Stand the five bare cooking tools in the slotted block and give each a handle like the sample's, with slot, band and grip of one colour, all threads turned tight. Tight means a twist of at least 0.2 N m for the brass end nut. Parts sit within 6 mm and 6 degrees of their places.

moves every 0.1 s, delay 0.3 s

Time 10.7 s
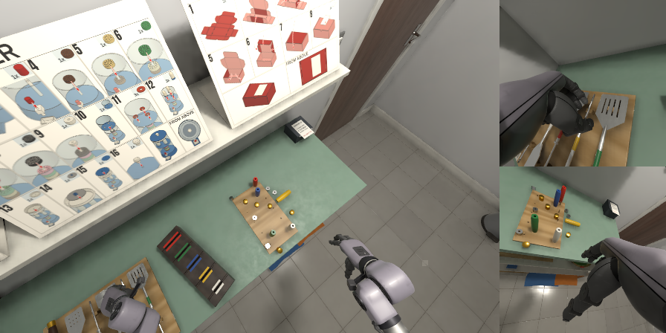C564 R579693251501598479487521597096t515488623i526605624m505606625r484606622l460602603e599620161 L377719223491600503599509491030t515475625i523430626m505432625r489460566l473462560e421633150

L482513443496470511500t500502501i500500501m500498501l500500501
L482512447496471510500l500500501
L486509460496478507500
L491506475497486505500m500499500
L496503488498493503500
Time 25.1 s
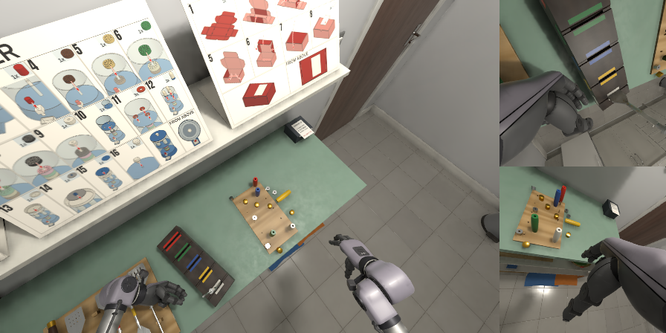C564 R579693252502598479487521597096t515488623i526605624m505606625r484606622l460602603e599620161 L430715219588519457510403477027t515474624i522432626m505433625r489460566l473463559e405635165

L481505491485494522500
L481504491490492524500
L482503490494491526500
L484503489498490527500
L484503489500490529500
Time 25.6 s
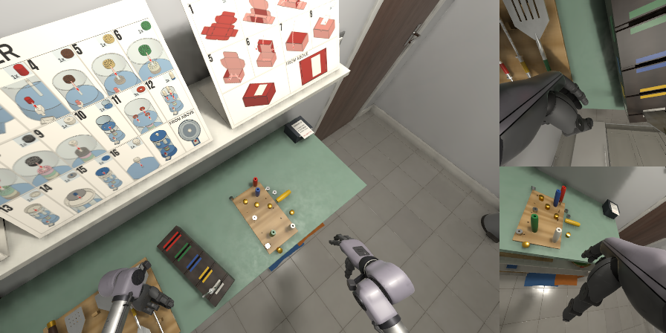C564 R579693252502598479487521597096t515488623i526605624m505606625r484606622l460602603e599620161 L419718214582536456545412512027t515474624i522432626m505432625r489460566l473463559e409638169

L484504489500490530500
L484504490501490530500
L485504490501490530500
L485505489500490531500
L486506490500490531500
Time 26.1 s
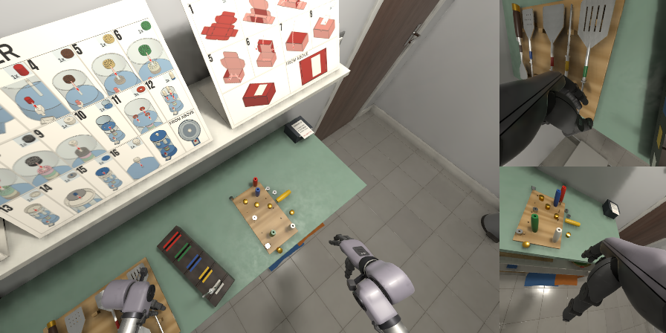C564 R579693252502598479487521597096t515488623i526605624m505606625r484606622l460602603e599620161 L408721210561573469580445526027t515474624i522432626m505432625r489460566l473463559e416637159

L486506490501490530500
L485507490501490531500
L486508490501490531500
L487508491500490529500
L488507492500491527500
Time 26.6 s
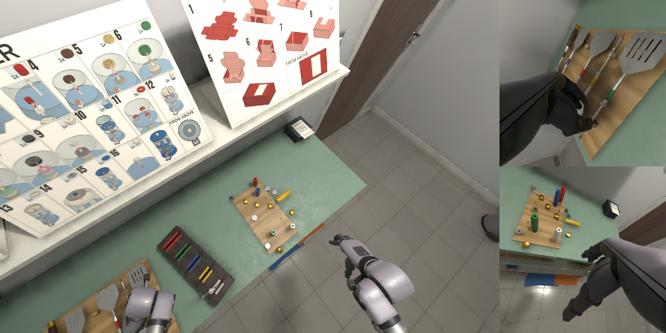C564 R579693251502598479487521597096t515488623i526605624m505606625r484606622l460602603e599620161 L398724206517596479591493542027t515474624i522432626m505432625r489460566l473463559e433639156

L490506494500493521500
L494504496501496513500
L497502498500498507500
hold
hold
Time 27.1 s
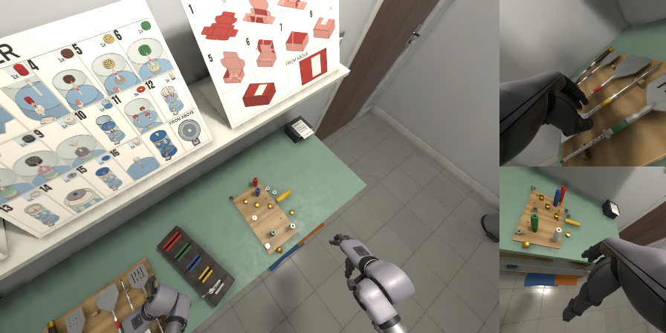C564 R579693252502598479487521597096t515488623i526605624m505606625r484606622l460602603e599620161 L390727202476595480578531555027t515474624i522432626m505432625r489460566l473463559e442643162

hold
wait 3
L497503497t500497500i500503499m500503500
L493508495t501495499i500504499m500502499r500500499
L489513493t500499500i500502500m500501500
L489516492t500498500m500501500
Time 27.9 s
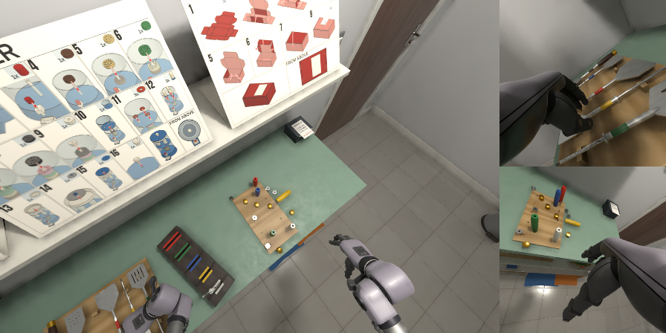C564 R579693252502598479487521597096t515488623i526605624m505606625r484606622l460602603e599620161 L389727202472594479576534556027t515474624i522432626m505432625r489460566l473463559e442644163

L491516493501500500500t500493498i500503499m500503499r500500499l500500499
L494514495t500499500i500502500m500502500r500500501l500500501
L497510497t500497501i500505500m500504501
L498506499l500500501
L499503500t500497500i500505500m500504500
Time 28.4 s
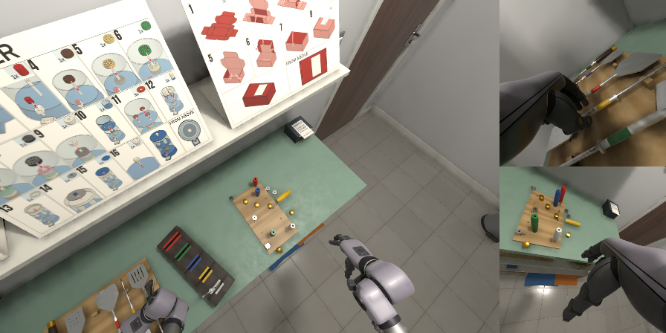C564 R579693252502598479487521597096t515488623i526605624m505606625r484606622l460602603e599620161 L384735198472594480576534556016t515468623i522436625m505436624r489460565l473463559e439644165

Lt500495500i500505500m500506500
Lt500494500i500505500
Li500505500m500505500
Lt500496499i500503499m500502499
Lt501489496i500506498m500505497r500500498l500500498
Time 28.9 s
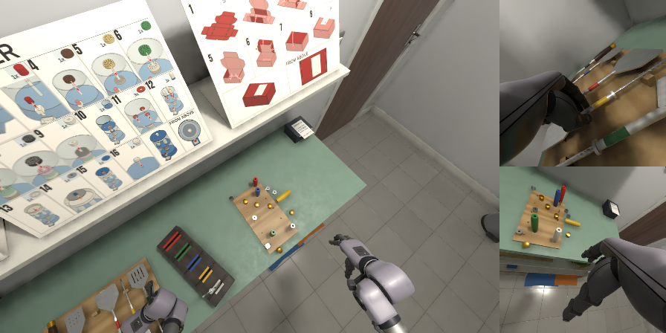C564 R579693252502598479487521597096t515488623i526605624m505606625r484606622l460602603e599620161 L383737198472594480576534556008t515465625i521442626m505442626r489460566l473463560e438645167

Lt502482492i499509496m500508495r500500497
Lt502481492l500500497
Lt502480493i499511496m500510496r500500497
Lt502481493m500509496r500500497l500500498
L500499500l500500498
L500494500r500500497l500500498
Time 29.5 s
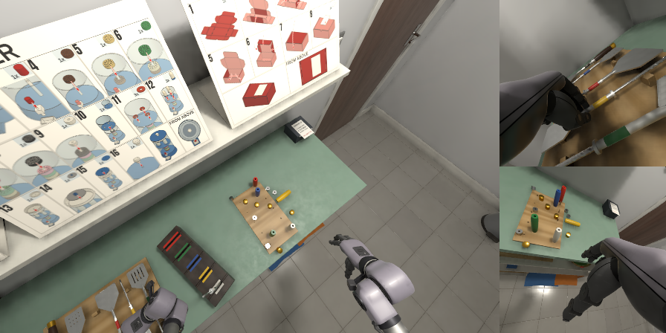C564 R579693252502598479487521597096t515488623i526605624m505606625r484606622l460602603e599620161 L383737198472594480576534556005t515463624i521444625m505444625r489460564l473463558e438645167

L500486500500500499500
L501476501500501497500r500499497l500499498
L503470502500502494500
L507470505499505486500
L510473509499508478500r500499498l500499498
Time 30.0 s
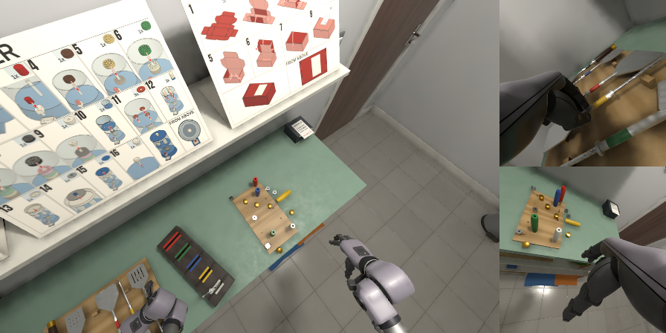C564 R579693252502598479487521597096t515488623i526605624m505606625r484606622l460602603e599620161 L383734198473594480576533556005t515463624i521444626m505444625r489460560l473463555e438644165

L513476512500510473500
L515477513500510471500
L516478513500511470500
L516478514500511469500t503481493r500499499l500499499
L516479514500511469500
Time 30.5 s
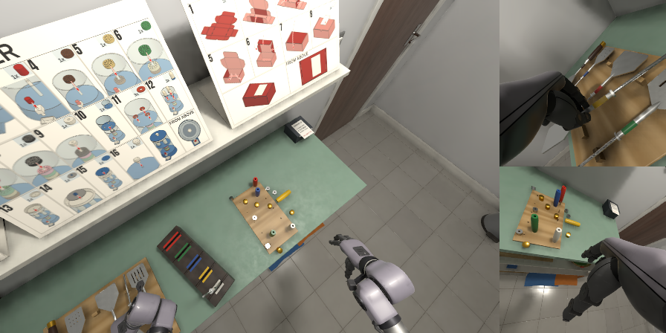C564 R579693252501598479487521597096t515488623i526605624m505606625r484606622l460602603e599620161 L389720201500598481588509547005t515463624i521444626m505444625r488458557l473461552e432637153

L516480515500511469500
L516480515500511468500
L516480514500511469500
L517479514500510469500
L518480515500510469500
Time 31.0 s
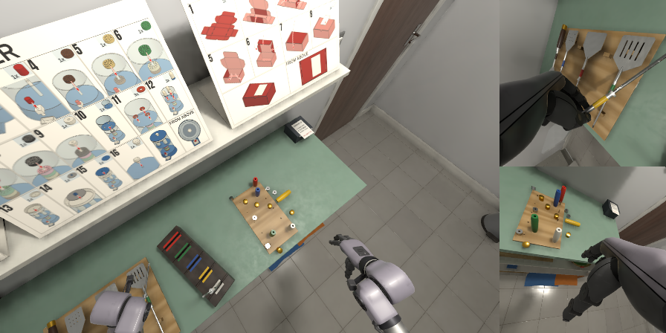C564 R579693252501598479487521597096t515488623i526605624m505606625r484606622l460602603e599620161 L400708208546585476587461529005t515463624i521444626m505444625r488457555l472460551e410628150

L517483516502510470500
L516486515505509472500
L517489515509508475500
L517492515513508477500
L518496514518507479500
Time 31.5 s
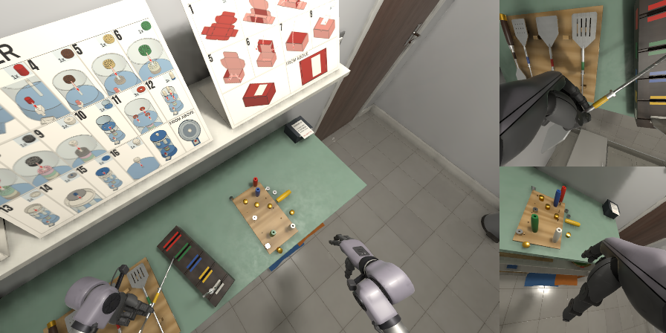C564 R578693252501598479487521597096t515488623i526605624m505606625r484606622l460602603e599620161 L411697215578550463558419513005t515463624i521444626m505444625r488457555l472460551e385615160

L518499513522505481500
L518502513526503483500
L518504513528502484500
L517504513528501485500
L517504513528501485500
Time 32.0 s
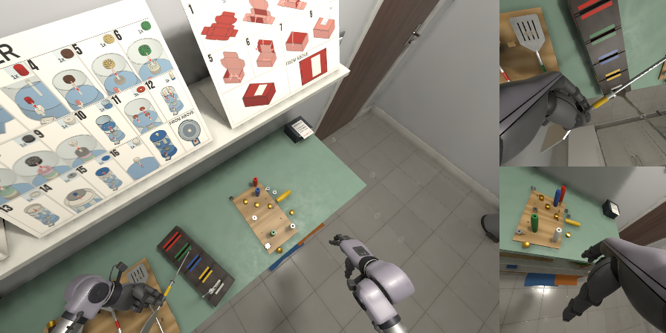C564 R578693252501598479487521597096t515488623i526605624m505606625r484606622l460602603e599620161 L421692221588526459521404484005t515463624i521444626m505444625r488457555l472460551e380613164

L517505513528501485500
L518505513528502485500
L519505513528502484500
L519504513528502485500
L518504512528502485500
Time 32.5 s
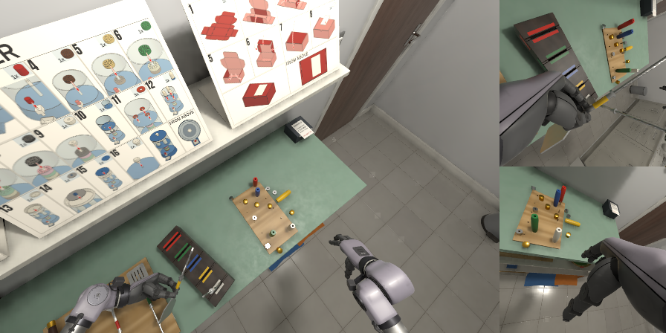C564 R579693252502598479487521597096t515488623i526605624m505606625r484606622l460602603e599620161 L431693228592517466492422438005t515463624i521444626m505444625r488457555l472460551e385617162

L518504512528503485500
L519504513527503485500
L518503512525502486500
L513502508518502490500
L508502505512501494500
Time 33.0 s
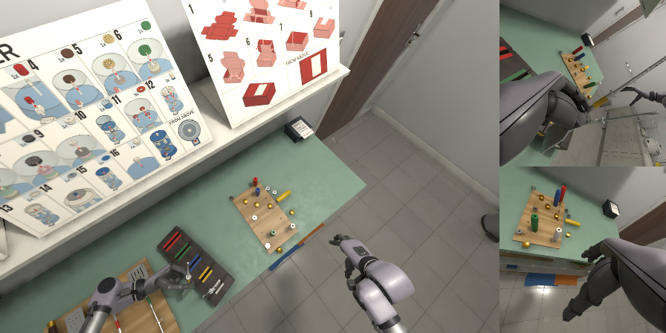C564 R579693251502598479487521597096t515488623i526605624m505606625r484606622l460602603e599620161 L441695234595507468472467410005t515463624i521444626m505444625r488457555l472460551e398632167

L503501503505501497500
hold
hold
hold
hold
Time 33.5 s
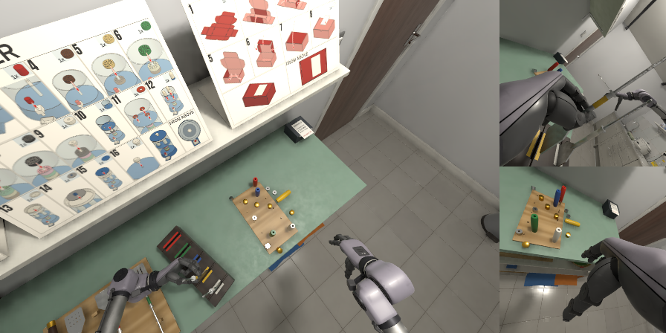C564 R579693252502598479487521597096t515488623i526605624m505606625r484606622l460602603e599620161 L448696238594500467467500406005t515463624i521444626m505444625r488457555l472460551e407641177

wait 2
L500502500501499500500
L500504500
L501507500501499499500
L501510500502498498500
L501511500
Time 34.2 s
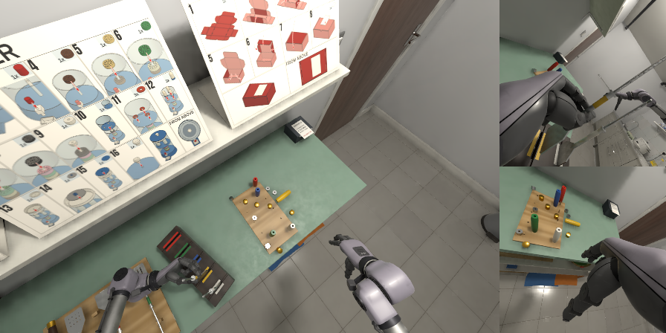C564 R579693252501598479487521597096t515488623i526605624m505606625r484606622l460602603e599620161 L447696238594500467467500406005t515463624i521444626m505444625r488457555l472460551e407641177

L500510500
L500509499
L500509500
L500510500
L500511500
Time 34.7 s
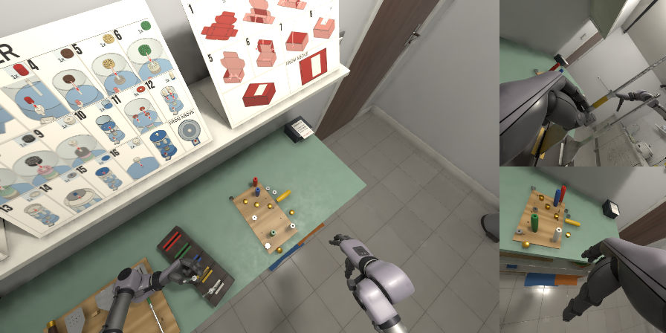C564 R579693252502598479487521597096t515488623i526605624m505606625r484606622l460602603e599620161 L448701238595499469469503405005t515463624i521444626m505444625r488457555l472460551e410643181

L500512500
L500513500
L500513501
L500511501
L500508500
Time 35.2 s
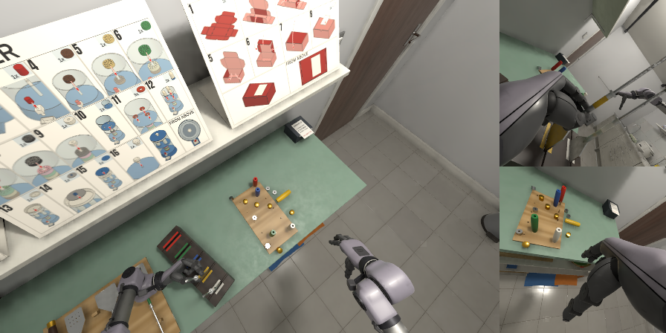C564 R579693251502598479487521597096t515488623i526605624m505606625r484606622l460602603e599620161 L448707238595499469469502405005t515463624i521444626m505444625r488457555l472460551e412645187

L500505499i499512496m500508497
hold
hold
L500500500
hold
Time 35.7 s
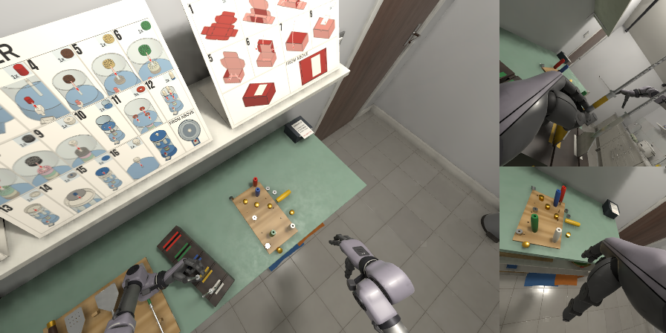C564 R579693252502598479487521597096t515488623i526605624m505606625r484606622l460602603e599620161 L448712238595499469469503405005t515463624i521444626m505444625r488457555l472460551e414647195

hold
Lt501490497i500506498m500504498
Lt500499500i500501500m500501500
Lt500501500i500499500m500499500
hold
Lt500500499i500499500m500499500
Lt500500499i500499500m500499500
Lt500504500i501495500m500494500
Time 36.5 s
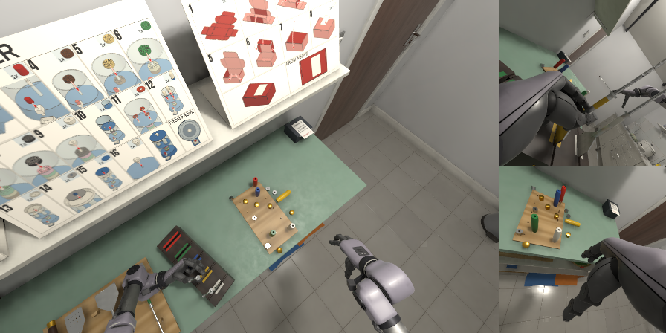C564 R579693252502598479487521597096t515488623i526605624m505606625r484606622l460602603e599620161 L448712238595499469469502405008t515466625i521443626m505443626r488457555l472460551e414647195

Lt501509500i501491499m500492499r500502505l500501504
Li501491499m500491499r500501505
Lt500505500m500495500r500501505l500501504
Lr500501505l500501504
Lr500501505l500501504
Lr500501504l500501504
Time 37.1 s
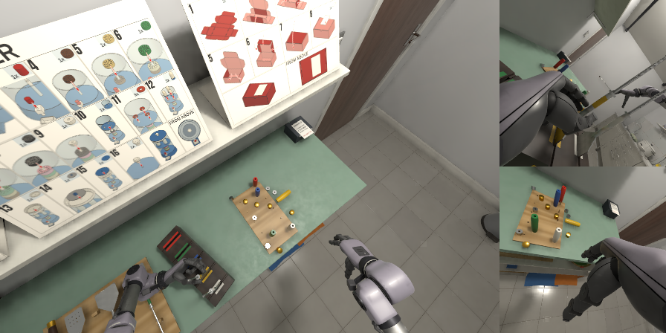C564 R579693252502598479487521597096t515488623i526605624m505606625r484606622l460602603e599620161 L448712238595499469469502405023t515473624i522435625m505435625r488458559l473461554e414647195

Lr500501503
hold
hold
hold
hold
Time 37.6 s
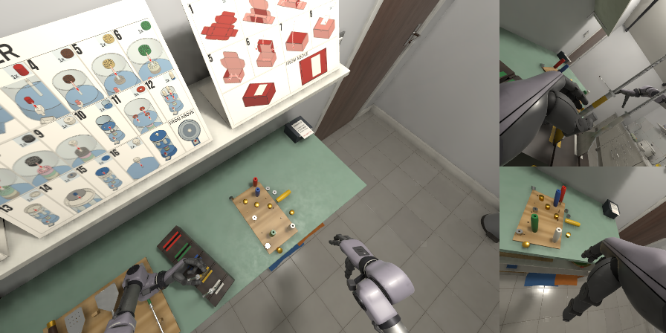C564 R579693252502598479487521597096t515488623i526605624m505606625r484606622l460602603e599620161 L448712238595499469469502405027t515474624i522432625m505433626r489460566l473462559e414647195

L495495502
L490490503
L487488504
L488488504
L494493502
hold
L500500500
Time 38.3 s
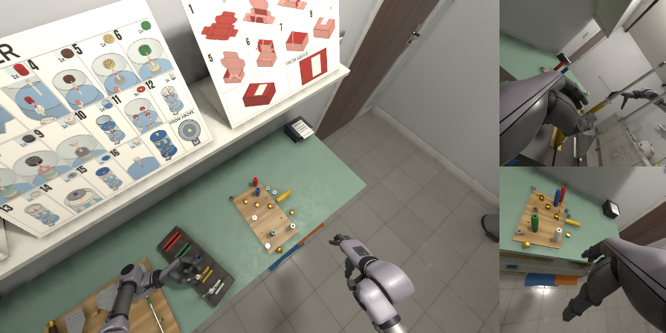C564 R578693252501598479487521597096t515488623i526605624m505606625r484606622l460602603e599620161 L444708239595499469469502405027t515474624i522432625m505433626r489460566l473462559e411645192

hold
B499501500
B496506500
L500500500 B491515500
B486526500
B480536499
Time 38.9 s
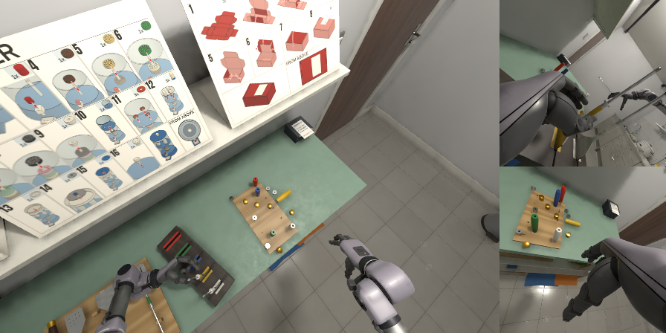C564 R579693252502598479487521597096t515488623i526605624m505606625r484606622l460602603e599620161 L443707240595499469469502405027t515474624i522432625m505433626r489460566l473462559e409645191

B475544499
B471550499
B468555499
B467558499
B467558499
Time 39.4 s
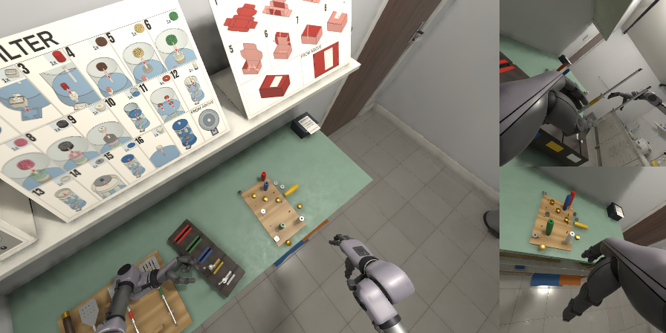C564 R583696255502598479486521597096t515488623i526605624m505606625r484606622l460602603e606624165 L448710241595499470470503405027t515474624i522432625m505433626r489460566l473462559e415648191

B469555499
B470553499
B474546499
B478538499
B484528499
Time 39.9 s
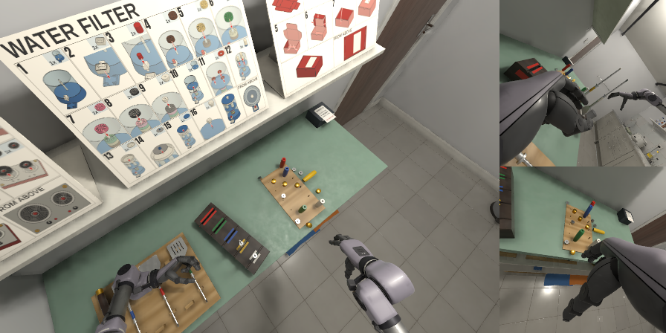C565 R578695246502598479486521597096t515488623i526605624m505606625r484606622l460602603e600622156 L442709233595499470470503405027t515474624i522432625m505433626r489460566l473462559e410647184

B489518500
B496507500
hold
hold
hold
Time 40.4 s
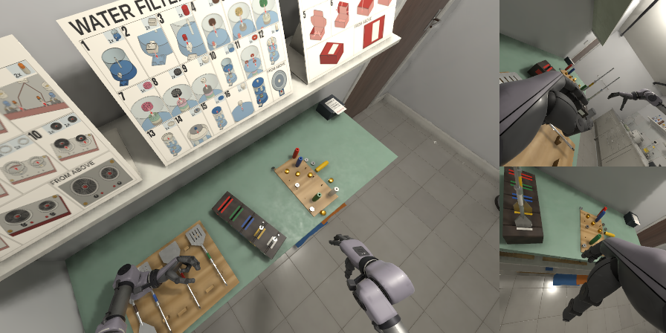C564 R582694252502598479485521597096t515488623i526605624m505606625r484606622l460602603e605621162 L446708237596499471471502404027t515474624i522432625m505433626r489460566l473462559e415646188

hold
hold
L496501499502501503500
L490502497505502507500
L481504494509505513500
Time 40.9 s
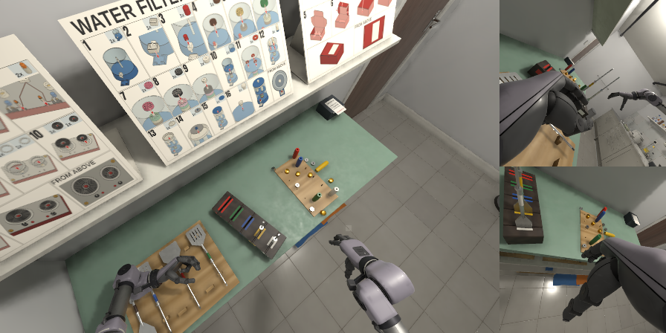C564 R583694252502598479485521597096t515488623i526605624m505606625r484606622l460602603e605621163 L447708238596499471471502404027t515474624i522432625m505433626r489460566l473462559e415646188

L474506492513507519500
L469507490515507522500
L467507488516508524500
L468508488516509524500
L469508489517508524500
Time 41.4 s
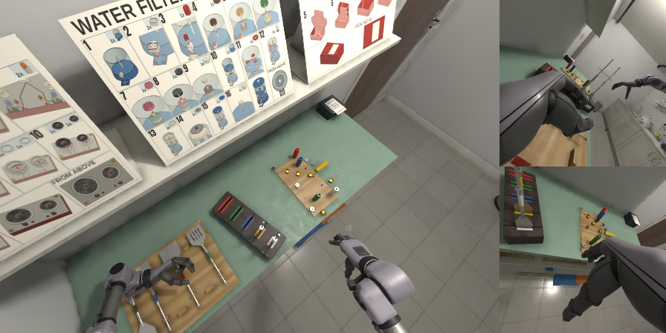C564 R583694253502598479485521597096t515488623i526605624m505606625r484606622l460602603e605621163 L440710235592520466464508407027t515474624i522432625m505433626r489460566l473462559e410643185

L468509488517508525500
L468509487516508524500
L469509487517509524500
L469509487517509525500
L470510487516508524500
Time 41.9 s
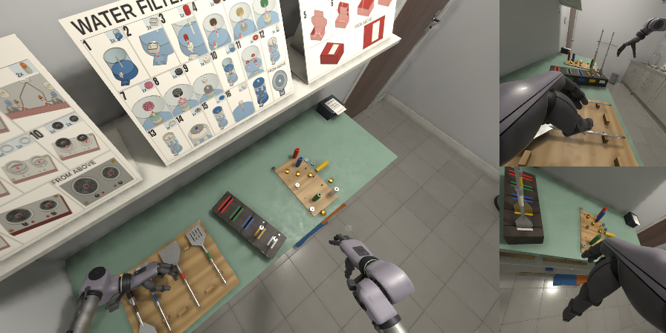C564 R583694252502598479485521597096t515488623i526605624m505606625r484606622l460602603e606621163 L422716229567566467445514417027t515474624i522432625m505433626r489460566l473462559e399634175

L470511487516508524500
L471510487516508524500
L474509487515507521500
L481507491511505516500
L487505494507503510500
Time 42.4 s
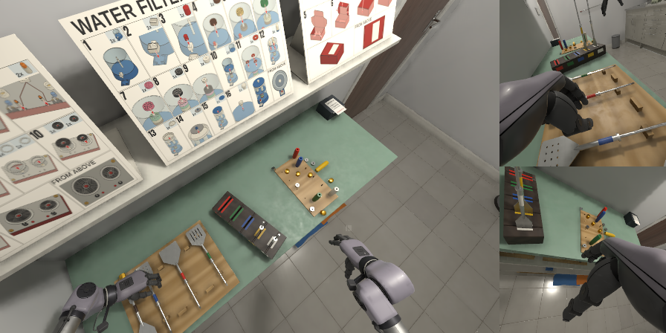C564 R583694252502598479485521597096t515488623i526605624m505606625r484606622l460602603e606621163 L404723223526595484428508431027t515474624i522432625m505433626r489460566l473462559e391622164

L494503497504502505500
hold
hold
hold
hold
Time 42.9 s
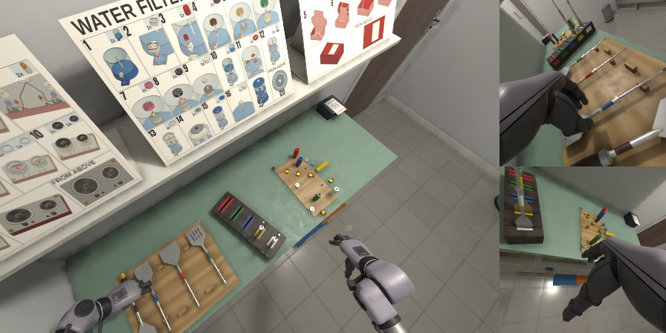C564 R583694252502598479485521597096t515488623i526605624m505606625r484606622l460602603e605621163 L394726219500600500421500438027t515474624i522432625m505433626r489460566l473462559e389616158

hold
hold
hold
hold
L501500501
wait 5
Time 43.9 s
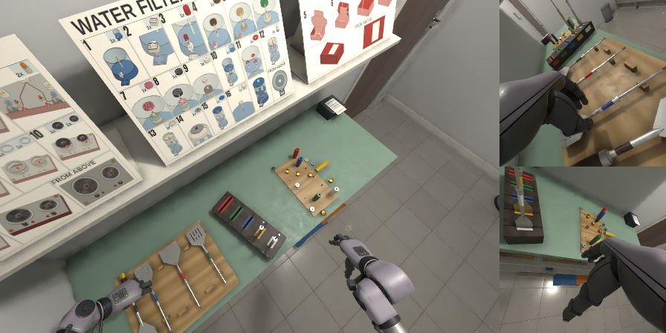C564 R583694252502598479485521597096t515488623i526605624m505606625r484606622l460602603e605621163 L394726220500600500421500439027t515474624i522432625m505433626r489460566l473462559e390616158

hold
L502505501t500497500i500503500m500502500
L504511503t501495499i500502500m500503499r500500499
L506517504499500500500t500499500i500501500m500502500r500499500
L506519504t500498500i500501500m500502500
L505519502t501492498i500504499m500504499r500500498l500500498
L503516501t500498500i500503500m500502500r500501500l500501500
L500511500t500497500i500504500m500504500
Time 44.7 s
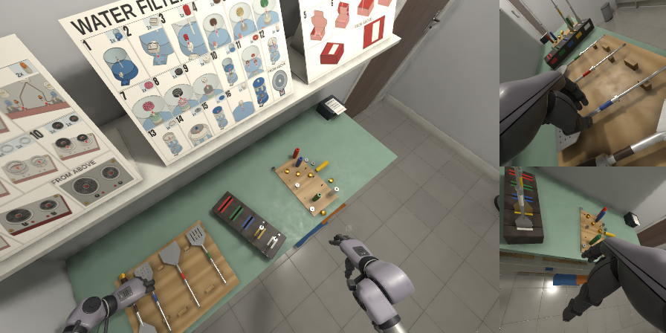C564 R583694252502598479485521597096t515488623i526605624m505606625r484606622l460602603e605621162 L396731221500600500421500438022t515471624i522434625m505435625r489460566l473462559e394621159

L499506500m500504500r500500501l500500501
L500503500t500498501i500504500m500505500
Lt500497500i500504500m500505500
Lt500496500i500504500m500504500
Lt500497500i500504500m500505500
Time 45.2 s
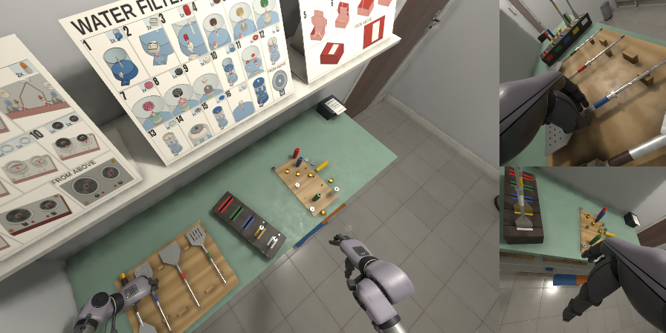C564 R583694252502598479485521597096t515488623i526605624m505606625r484606622l460602603e605621162 L397738221500600500421500438013t515467624i522439625m505440625r489460566l473463559e399628162

Lt500501500i500505500m500500499
Lt500501500i500505500
Lt500494498i500501499m500503498
Lt501485496i500504498m500507498r500500498l500500498
Lt502478492i499507496m500510496r500500497
